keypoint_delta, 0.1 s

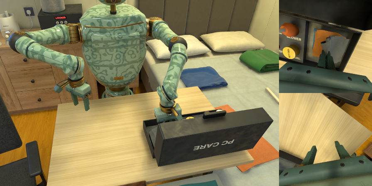R -267 630 760, 0 100 0, -84 0 55, 61. L 136 719 702, 10 99 2, -97 10 -21, 4. Base. Camera 811, 0 59 81, 100 0 0

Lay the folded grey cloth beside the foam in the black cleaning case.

R500500500 L513516503511500501502500499 B500500500
